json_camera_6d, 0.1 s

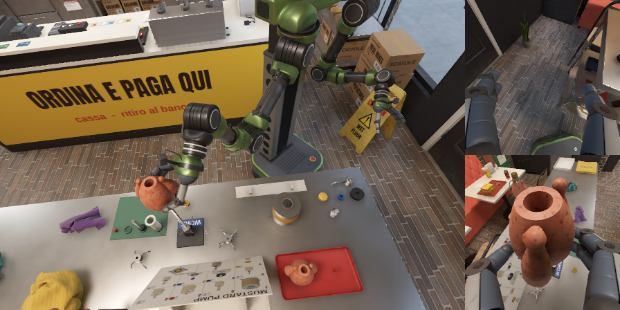R -192 106 619, -67 68 31, -48 -71 52, 72, tips 0 -44 145, 12 47 147, -12 44 146. L 779 -143 1136, 39 92 8, -90 40 -19, 126, tips 0 75 145, 12 -74 146, -12 -74 146. Base. Camera 1830, -8 -56 -82
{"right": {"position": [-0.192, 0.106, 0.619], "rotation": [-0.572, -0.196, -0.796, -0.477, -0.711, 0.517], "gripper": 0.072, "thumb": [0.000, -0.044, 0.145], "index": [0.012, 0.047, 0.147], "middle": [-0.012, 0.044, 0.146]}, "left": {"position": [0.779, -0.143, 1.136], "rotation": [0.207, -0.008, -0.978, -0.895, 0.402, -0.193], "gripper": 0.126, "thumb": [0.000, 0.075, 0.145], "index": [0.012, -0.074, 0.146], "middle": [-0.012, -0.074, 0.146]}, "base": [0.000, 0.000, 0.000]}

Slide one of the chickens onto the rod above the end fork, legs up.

{"right": {"position": [-0.218, 0.087, 0.645], "rotation": [-0.571, -0.200, -0.796, -0.474, -0.712, 0.518], "gripper": 0.057, "thumb": [0.000, -0.034, 0.144], "index": [0.012, 0.039, 0.146], "middle": [-0.012, 0.035, 0.146]}, "left": {"position": [0.780, -0.143, 1.136], "rotation": [0.208, -0.008, -0.978, -0.895, 0.401, -0.194], "gripper": 0.126, "thumb": [0.000, 0.075, 0.145], "index": [0.012, -0.074, 0.146], "middle": [-0.012, -0.074, 0.146]}, "base": [0.000, 0.000, 0.000]}
